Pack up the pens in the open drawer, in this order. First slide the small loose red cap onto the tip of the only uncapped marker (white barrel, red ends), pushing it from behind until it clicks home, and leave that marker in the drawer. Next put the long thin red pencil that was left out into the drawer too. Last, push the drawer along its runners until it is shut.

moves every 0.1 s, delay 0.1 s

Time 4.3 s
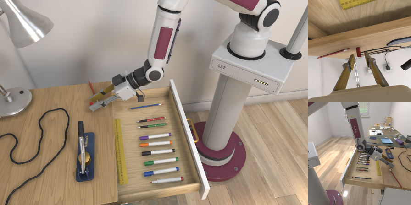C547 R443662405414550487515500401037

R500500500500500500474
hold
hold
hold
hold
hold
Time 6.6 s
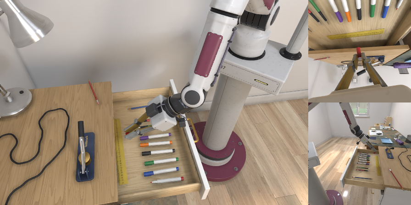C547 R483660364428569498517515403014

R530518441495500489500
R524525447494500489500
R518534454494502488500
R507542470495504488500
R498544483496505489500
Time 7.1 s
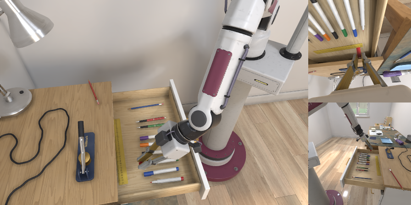C547 R495669340439579494518506402014

R494535494497504492500
R495524498498503495500
R497511499
R499506501499501499500
R499501500
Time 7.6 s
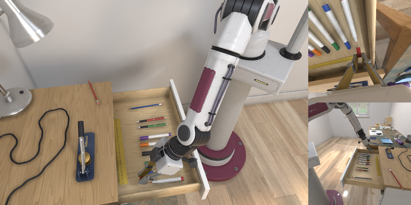C547 R494682336448585494512501401014

hold
hold
hold
R500506500
R499512500
R496514500
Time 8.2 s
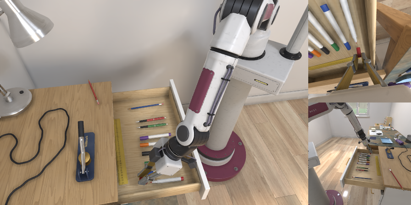C547 R494684336448585494512500401014

R492512499
R490509499
R490509499
R492511499
R494513499
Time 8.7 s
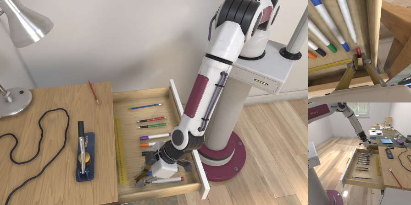C547 R490688335448585494512500401014

R495514500
R496514500
R498510500
R499506500
hold
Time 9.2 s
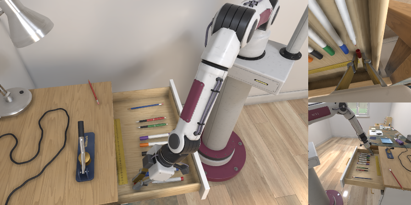C547 R488692335448585494512500401014

hold
R504502502
R509500503
R515500504
R518500504
R520500503
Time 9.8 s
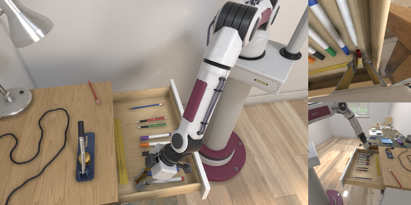C547 R491691336448585494512500401014

R521500503
R521500503
R521500503
R522500503
R522500503
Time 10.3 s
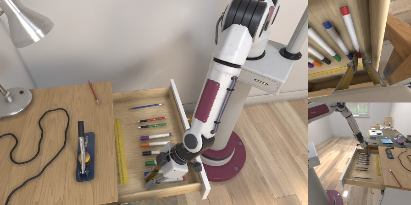C547 R500691337448585494512500401014

R522500503
R522500503
R523500503
R525500504501500499493
R526500504501500499493
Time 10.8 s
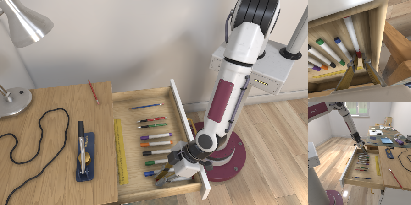C547 R510691338448585494512500401014

R527500505500500499493
R528500505
R527500505
R524501504
R520501503
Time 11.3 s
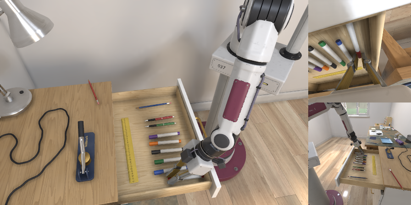C547 R520691340449585493512499401013

R516501503
R514500503
hold
hold
R506501501
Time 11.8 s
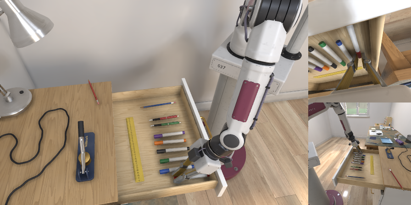C547 R525691341448585493512500401013

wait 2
R502501500
R498501500
R496500500
R494500500
hold
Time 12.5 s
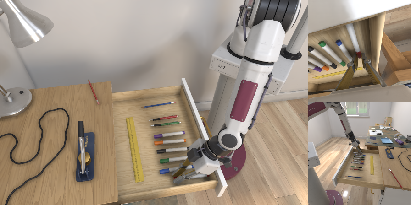C547 R524691341449586494512500401013

R497500499
hold
hold
hold
R500500500500500500510
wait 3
